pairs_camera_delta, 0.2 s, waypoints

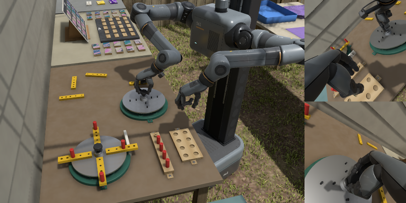R -43 -52 1408, -2 81 59, -97 -17 19, 26, tips 18 25 123, 25 68 125, 6 68 125, -14 43 56. L 151 16 1186, 0 81 58, 100 -1 1, 33, tips 17 -22 124, 26 -72 125, 6 -71 125, -13 -40 66. Base. Camera 871, 0 -81 -58

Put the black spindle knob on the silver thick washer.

R: position x=+1 y=+3 z=+0 rotation rx=+0.0 ry=-0.1 rz=-0.2 grip=-14 thumb thumb_x=+1 thumb_y=+6 thumb_z=-1 index index_x=+0 index_y=-4 index_z=-1 middle middle_x=+0 middle_y=-4 middle_z=-1 ring ring_x=+0 ring_y=+0 ring_z=+0 | L: position x=+0 y=+1 z=+0 rotation rx=+0.1 ry=+0.0 rz=+0.0 grip=-1 thumb thumb_x=+0 thumb_y=+0 thumb_z=+0 index index_x=+0 index_y=+0 index_z=+0 middle middle_x=+0 middle_y=+0 middle_z=+0 ring ring_x=+0 ring_y=+0 ring_z=+0 | base forward=+0 left=+0 turn_left=+0.0
